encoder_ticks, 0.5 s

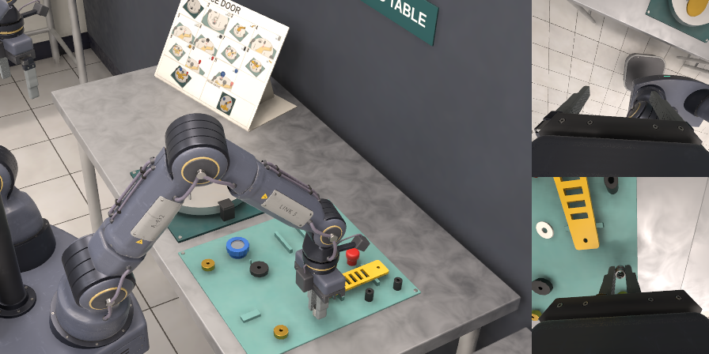R joints 18 23 -17 101 -14 47 -9, 395 -439 38, 0 0 -100, -26 -97 0, 17. L joints -30 -28 -13 107 -26 105 13, 218 311 309, 0 0 -100, 0 -100 0, 110. Torso joints 511. Base. Camera -436 -1137 1172, 56 57 -60, 72 -70 1
2250,2309,1857,3197,1886,2578,1948,17,1708,1733,1898,3266,1752,3246,2193,110,511,0,0,2048

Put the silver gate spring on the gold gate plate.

2057,2257,1889,3226,1837,2673,2176,12,1708,1733,1898,3266,1752,3246,2193,110,510,0,0,2048
